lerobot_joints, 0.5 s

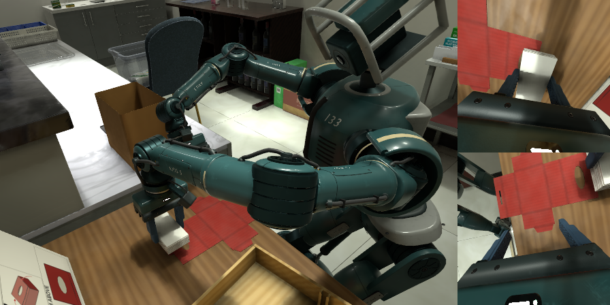R joints 109 18 -113 80 -38 70 -80, 453 7 59, -31 40 -86, 80 61 -1, 98. L joints 118 33 -120 88 112 -78 -6, 515 187 59, 2 1 -100, 79 61 2, 55. Torso joints 249. Base. Camera 354 718 600, 1 -84 -54, -100 2 -6
{"right_j1.pos": 109.1, "right_j2.pos": 18.3, "right_j3.pos": -112.6, "right_j4.pos": 80.0, "right_j5.pos": -38.4, "right_j6.pos": 70.5, "right_j7.pos": -79.9, "right_grip.pos": 89, "left_j1.pos": 117.8, "left_j2.pos": 33.3, "left_j3.pos": -119.8, "left_j4.pos": 88.0, "left_j5.pos": 112.5, "left_j6.pos": -77.7, "left_j7.pos": -6.1, "left_grip.pos": 50, "t1.pos": 249.2, "forward.pos": 0.0, "left.pos": 0.0, "turn_left.pos": 0.0}

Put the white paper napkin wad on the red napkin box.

{"right_j1.pos": 109.0, "right_j2.pos": 18.3, "right_j3.pos": -112.6, "right_j4.pos": 80.1, "right_j5.pos": -38.4, "right_j6.pos": 70.4, "right_j7.pos": -79.9, "right_grip.pos": 89, "left_j1.pos": 122.8, "left_j2.pos": 31.6, "left_j3.pos": -117.9, "left_j4.pos": 109.7, "left_j5.pos": 112.9, "left_j6.pos": -72.8, "left_j7.pos": 13.8, "left_grip.pos": 45, "t1.pos": 249.5, "forward.pos": 0.0, "left.pos": -0.2, "turn_left.pos": 0.0}
